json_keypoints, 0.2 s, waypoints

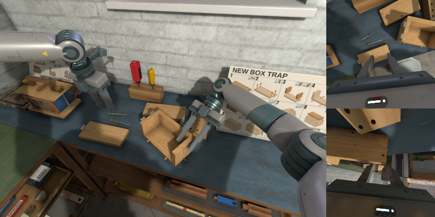R 583 -18 93, -70 40 -59, -50 -86 1, 51. L 603 318 196, 12 -2 -99, -18 -98 0, 50. Base. Camera 226 -61 636, 67 24 -70, 30 -95 -4
{"right": {"points": [666.9, -67.0, 163.1, 600.4, 12.0, 92.5, 564.9, -48.9, 93.1]}, "left": {"points": [587.9, 320.8, 314.6, 596.6, 283.6, 195.7, 609.2, 352.1, 195.5]}, "base": [0.0, 0.0, 0.000]}

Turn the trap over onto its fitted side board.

{"right": {"points": [693.4, -82.8, 187.4, 626.8, -3.8, 116.9, 591.8, -65.0, 116.7]}, "left": {"points": [587.7, 320.7, 314.7, 596.4, 283.5, 195.8, 609.0, 352.0, 195.7]}}
